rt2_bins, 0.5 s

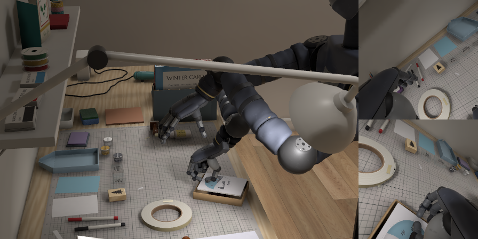R 522 75 31, -3 2 -100, 92 -40 -3, 2, tips 18 34 107, 19 57 108, 6 45 63, -11 42 56, -22 42 51. L 593 147 231, 0 0 -100, -100 0 0, 96, tips 15 12 123, 21 -106 124, 4 -106 125, -13 -107 122, -28 -104 102. Camera 770 1553 912, -11 -91 -41, -99 12 -1

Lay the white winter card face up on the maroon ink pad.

0 128 128 123 128 128 128 255 128 128 129 128 129 129 128 128 128 128 128 128 128 128 128 128 128 128 128 128 128 0 128 128 128 128 128 128 128 128 128 128 128 128 128 128 128
